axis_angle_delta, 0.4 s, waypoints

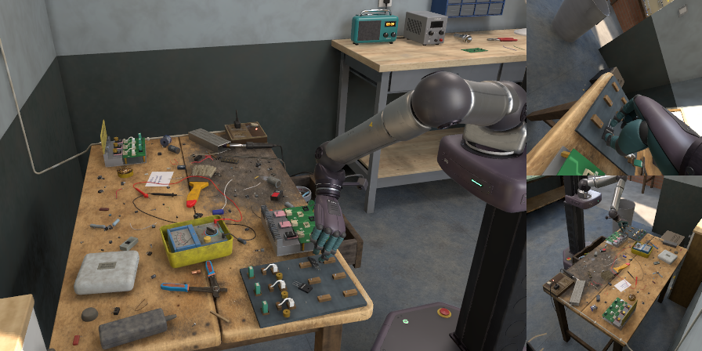R 506 26 38, 40 0 -92, -4 100 -1, 6, tips 15 32 124, 15 62 125, 6 44 74, -10 40 66, -21 39 60. Base. Camera 860 867 714, -22 -86 -46, -97 25 -1

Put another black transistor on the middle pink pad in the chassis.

position: 0.5 -0.1 -0.9; rotation: 0.04 0.96 0.27 1.4; gripper: 0.6; thumb: 0.0 0.0 0.0; index: 0.0 0.0 0.0; ring: 0.0 0.0 0.0; little: 0.0 0.0 0.0
